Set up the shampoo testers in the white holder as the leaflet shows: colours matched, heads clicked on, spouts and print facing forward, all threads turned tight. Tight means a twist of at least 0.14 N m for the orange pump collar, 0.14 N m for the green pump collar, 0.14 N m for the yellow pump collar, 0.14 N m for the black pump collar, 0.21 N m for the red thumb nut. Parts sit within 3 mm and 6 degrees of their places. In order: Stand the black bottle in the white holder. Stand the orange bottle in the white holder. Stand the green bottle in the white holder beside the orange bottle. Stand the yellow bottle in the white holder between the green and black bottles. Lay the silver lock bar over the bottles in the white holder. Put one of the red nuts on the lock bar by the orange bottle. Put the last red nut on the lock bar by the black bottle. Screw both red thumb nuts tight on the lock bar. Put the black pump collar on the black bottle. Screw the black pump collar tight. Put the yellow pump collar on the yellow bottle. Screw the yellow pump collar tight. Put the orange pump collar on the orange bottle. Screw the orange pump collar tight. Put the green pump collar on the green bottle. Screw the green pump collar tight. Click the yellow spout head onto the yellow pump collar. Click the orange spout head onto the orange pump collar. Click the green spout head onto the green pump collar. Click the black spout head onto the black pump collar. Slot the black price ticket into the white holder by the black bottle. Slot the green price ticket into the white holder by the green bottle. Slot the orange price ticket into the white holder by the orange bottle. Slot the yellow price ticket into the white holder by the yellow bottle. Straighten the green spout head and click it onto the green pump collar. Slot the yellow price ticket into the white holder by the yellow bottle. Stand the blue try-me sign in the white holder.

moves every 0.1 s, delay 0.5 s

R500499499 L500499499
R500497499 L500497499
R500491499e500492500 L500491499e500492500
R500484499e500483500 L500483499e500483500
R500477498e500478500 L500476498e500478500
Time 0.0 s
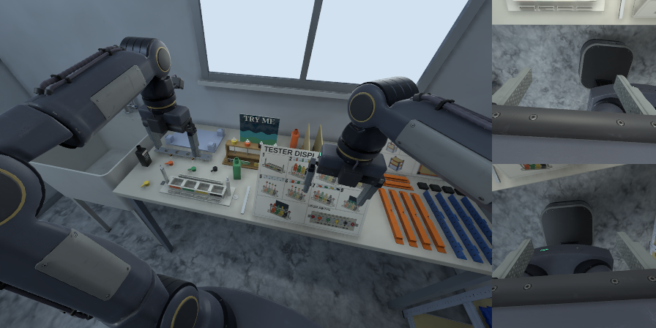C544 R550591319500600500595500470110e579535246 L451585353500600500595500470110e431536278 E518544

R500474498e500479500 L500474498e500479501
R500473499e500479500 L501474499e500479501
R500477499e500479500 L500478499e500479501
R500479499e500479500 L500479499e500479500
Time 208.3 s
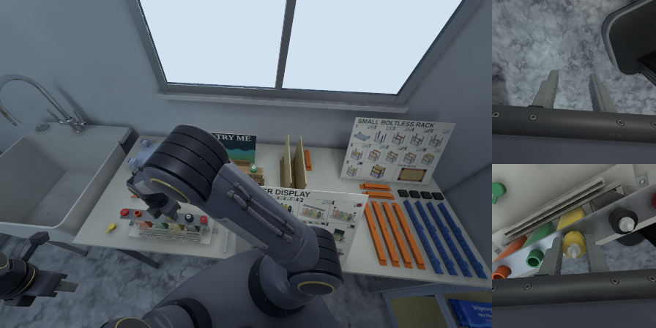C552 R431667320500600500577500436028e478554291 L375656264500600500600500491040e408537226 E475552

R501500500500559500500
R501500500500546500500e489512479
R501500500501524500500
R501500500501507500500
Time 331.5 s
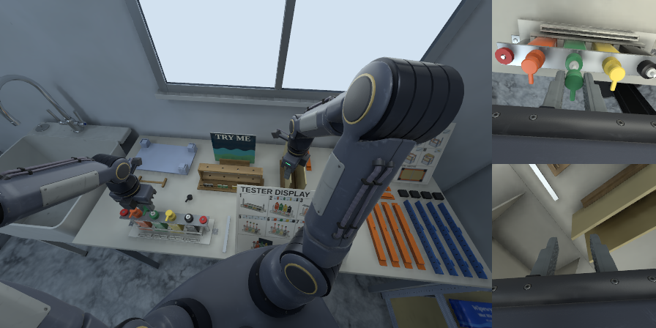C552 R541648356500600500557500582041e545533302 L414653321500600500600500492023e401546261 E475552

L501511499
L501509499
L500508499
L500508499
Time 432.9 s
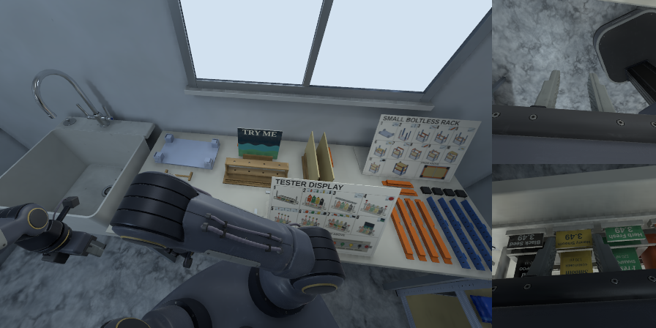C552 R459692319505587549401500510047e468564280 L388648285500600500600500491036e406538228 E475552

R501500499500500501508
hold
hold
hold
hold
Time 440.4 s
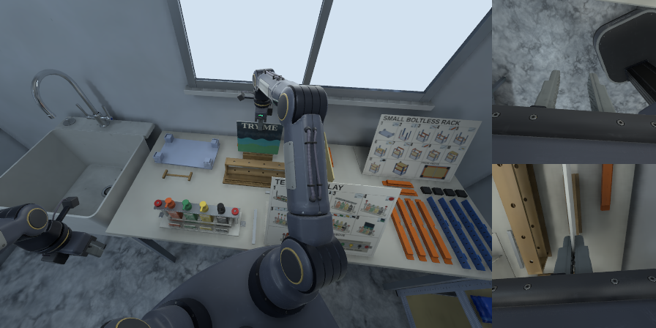C552 R514641415500600500511500599002e531562341 L387648284500600500600500491036e406538227 E475552

R464492456
R464497456
R465500456
R464501455e491487478
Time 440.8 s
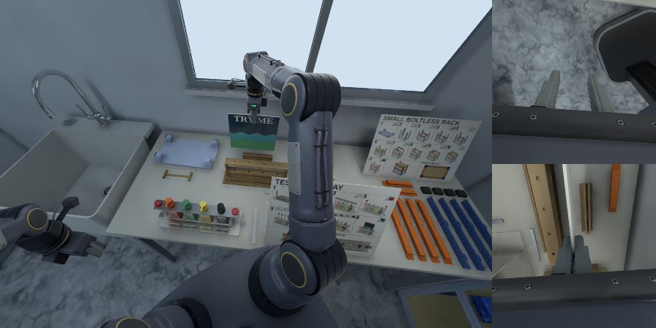C552 R504625403500600500511500599002e530550330 L387648284500600500600500491036e406538228 E475552

R465505456
R466509457
R467515458500500500500
R467519459
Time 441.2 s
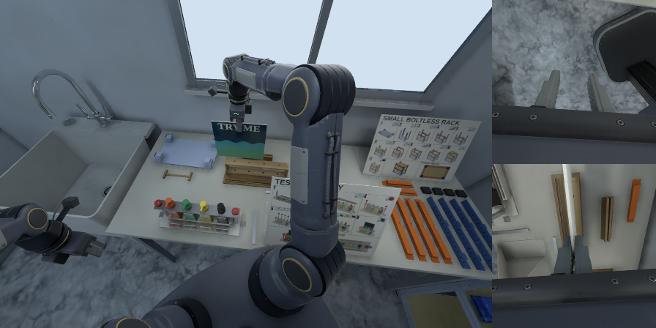C552 R489623385500600500511500599002e528542320 L387648284500600500600500491036e406538228 E475552

R468522459
R468523459
R468524459
R469522461
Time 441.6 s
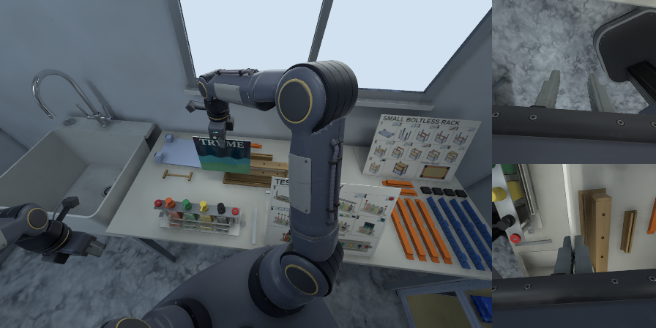C552 R474627367500600500511500599002e524539313 L387648284500600500600500491036e406538228 E475552

R476518468
R483513477
R491506487
hold
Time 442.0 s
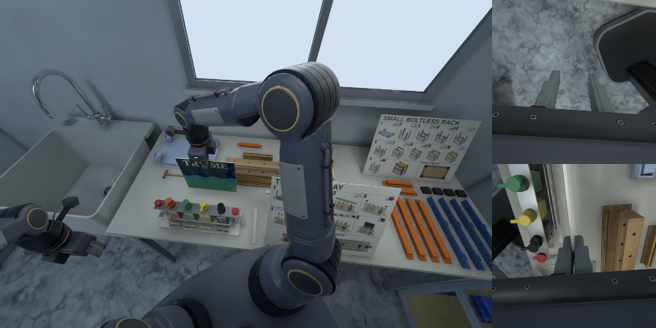C552 R458639347500600500511500599002e516539311 L387648284500600500600500491036e406538228 E475552

R502499500
hold
hold
hold
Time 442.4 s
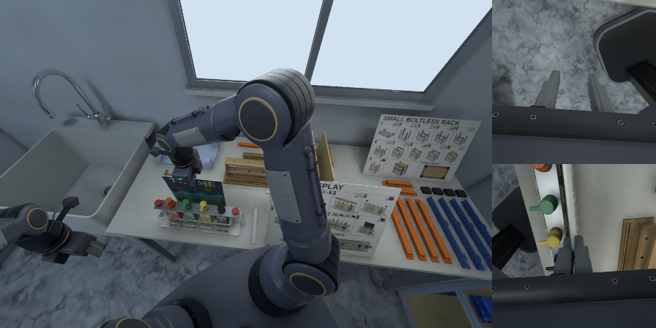C552 R452643339500600500511500599002e509540309 L388648285500600500600500491036e406538228 E475552

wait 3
R502500500
R502501500500500499500
R501503500500500498500
R500504500500500498500
R501504500500500498500
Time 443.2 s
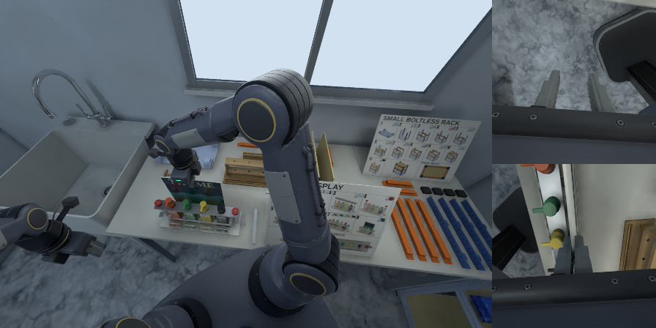C552 R452643340500600500511500599002e509540309 L387648284500600500600500491036e406538228 E475552

R501504499
R501505499
R501505499
R500504500
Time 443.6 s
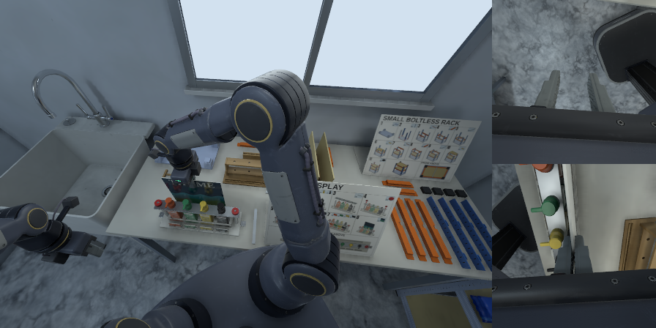C552 R452645340502600500511500599002e508541309 L387648285500600500600500491036e406538228 E475552

R497502500
R498501500500500501500
R501501499501500502500
R503502499501500503500
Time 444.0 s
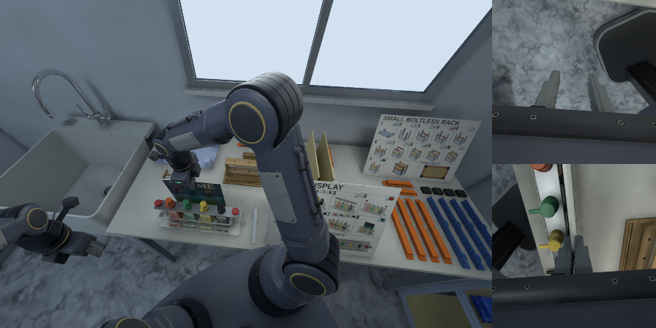C552 R452647340503600500511500599002e506542310 L387648284500600500600500491036e406538228 E475552

R504502499500500504500
R504503500500500503500
R503504499
R502504499501500502500
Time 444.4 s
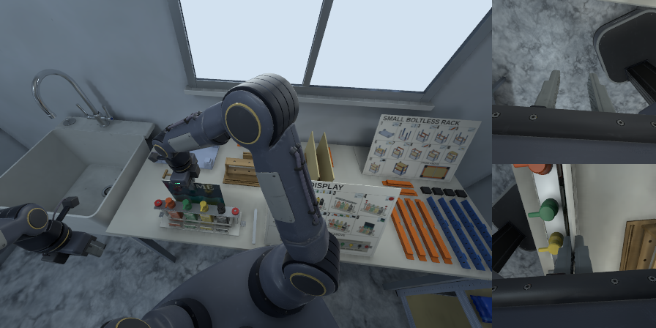C552 R451648340503600500511499599002e505543310 L387648284500600500600500491036e406538228 E475552

R502505499
R502505500500500501500
R502505500
R502505499
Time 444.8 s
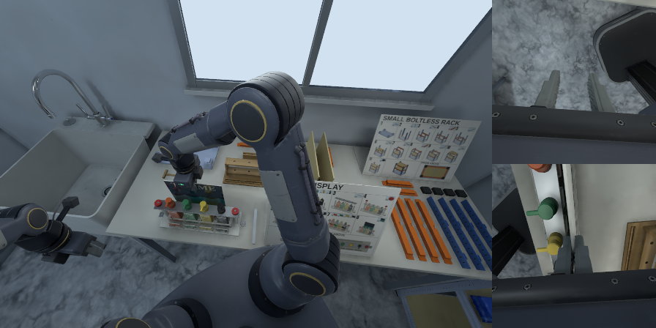C552 R453650340500600500511500599002e507542310 L387648285500600500600500491036e406538228 E475552

R501505499
R501505499
R501504500
R502504500
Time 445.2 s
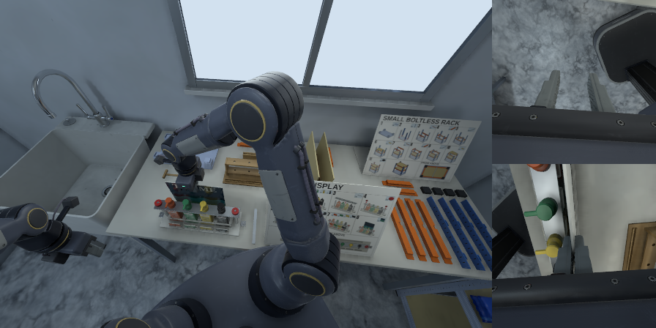C552 R453652340499600500511500599002e507543311 L387648285500600500600500491036e406538228 E475552

R501503500
R501502499
hold
hold
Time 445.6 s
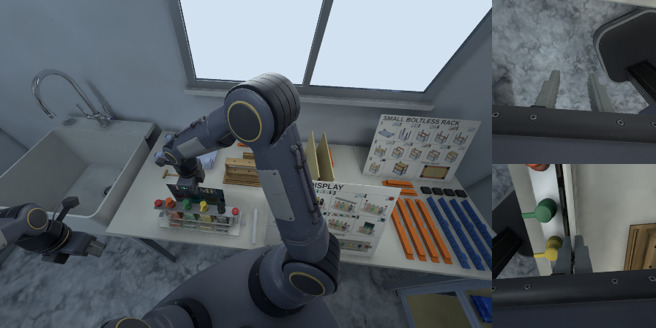C552 R453654340499600500511500599002e506543312 L387648284500600500600500491036e406538228 E475552

hold
R502500500500500500517
hold
hold
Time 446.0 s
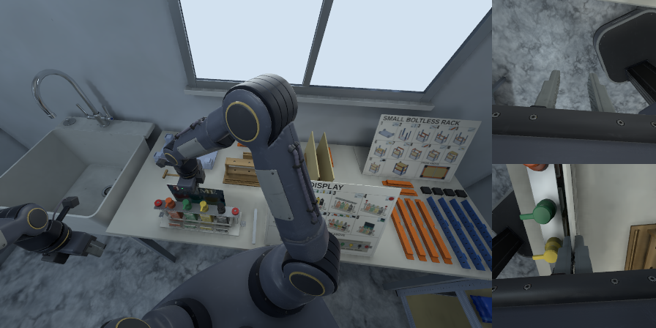C552 R453655340499600501511500599002e505544312 L387648285500600500600500491036e406538228 E475552

hold
hold
hold
hold
hold
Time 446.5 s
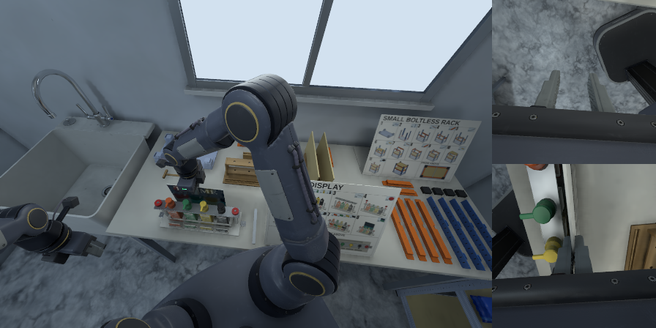C552 R453655340500600500511500599002e505544312 L387648285500600500600500491036e406538228 E475552

R501492499
R501483499
R501472499
R505467501500501500500
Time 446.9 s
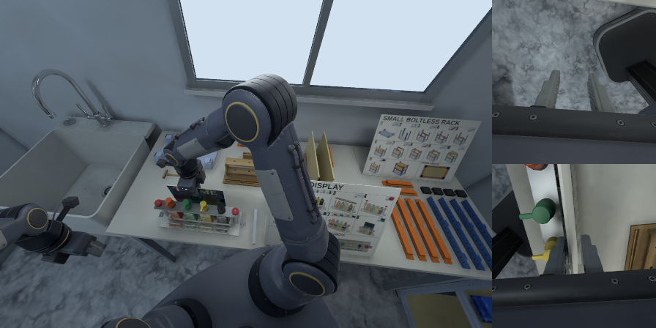C552 R453655340499600500511500599019e505544312 L387648284500600500600500491036e406538228 E475552

R522475506500504500500
R540486512500507500500
R553495516500509500500e531490496
R555499517500510500500
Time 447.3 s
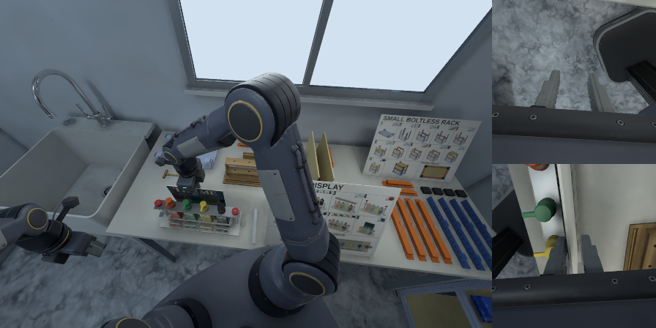C552 R453649340499600501511500599019e508542310 L387648284500600500600500491036e406538228 E475552

R555502517500510500500
R557503518500511500500
R557504517500511499500
R556506517500511499500
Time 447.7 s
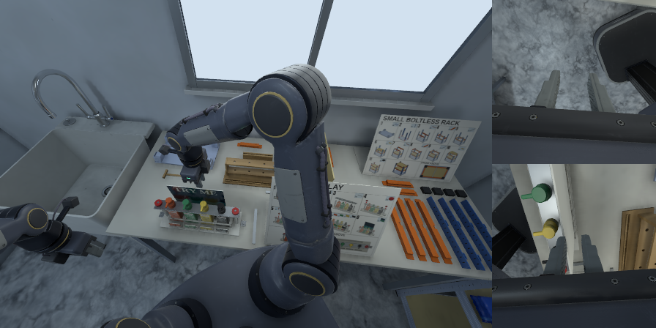C552 R464642343499600501518499598019e520537308 L387648285500600500600500491036e406538228 E475552

R555507517500511500500
R556507517500511500500
R555507516500511499500
R554507516500511499500
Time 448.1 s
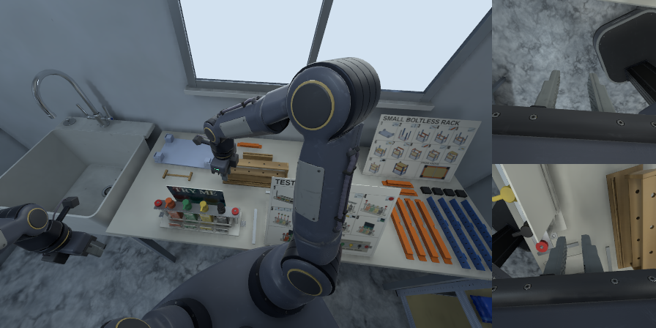C552 R487643351499600501532500595019e532535307 L387648285500600500600500491036e406538228 E475552

R543506514500508500500
R533504510500506500500
R518502505
R506500501
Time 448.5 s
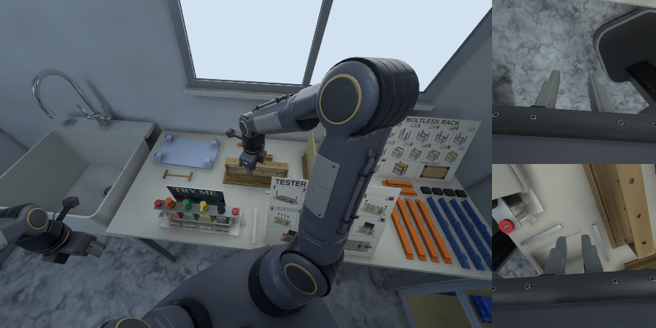C552 R510646358499600500547500588019e541535308 L387648285500600500600500491036e405538228 E475552

hold
hold
hold
R500499499500501500500
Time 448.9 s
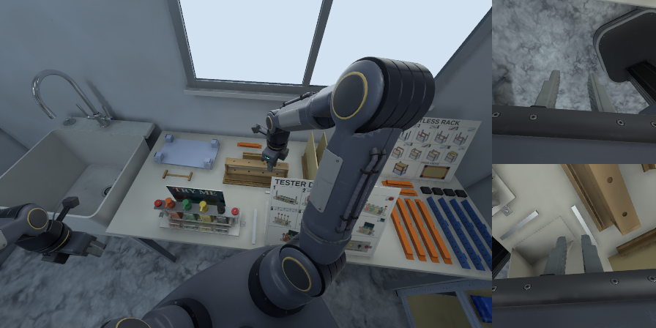C552 R526649364499600500557500582019e545536309 L387648285500600500600500491036e405538228 E475552

hold
hold
hold
hold
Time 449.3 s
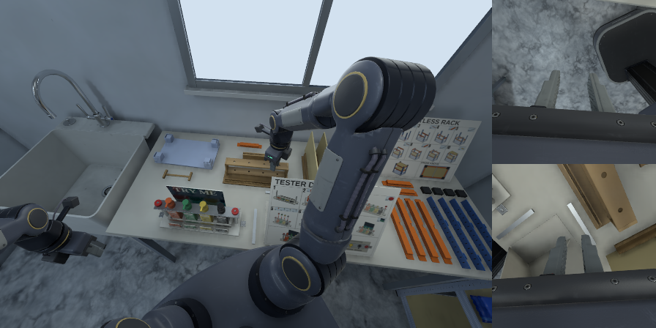C552 R527649364500600500557500582019e545536309 L387648285500600500600500491036e405538228 E475552

hold
R501500499
hold
hold
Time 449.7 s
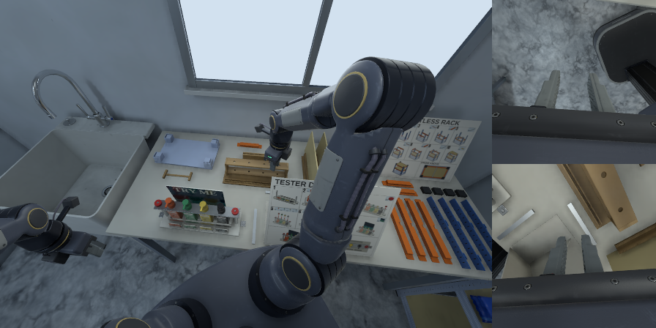C552 R527649364500600500557500582019e544536309 L387648285500600500600500491036e405538228 E475552

hold
hold
hold
hold
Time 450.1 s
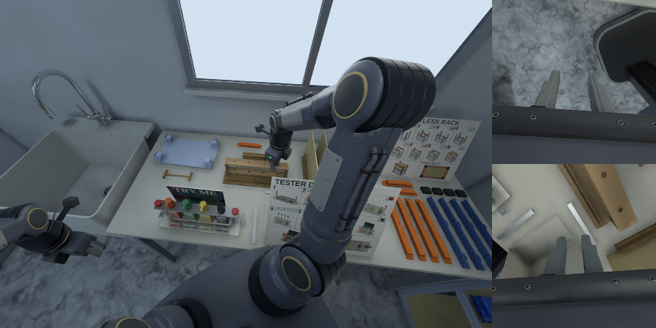C552 R527649364500600500557500582019e544536309 L387648285500600500600500491036e405538228 E475552

hold
hold
hold
hold
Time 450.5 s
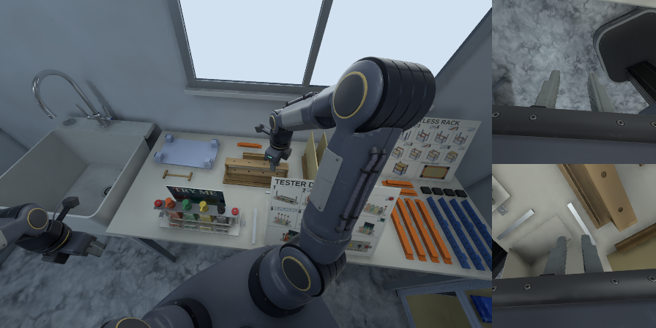C552 R527649364500600500557500582019e544536309 L387648285500600500600500491036e405538228 E475552

done
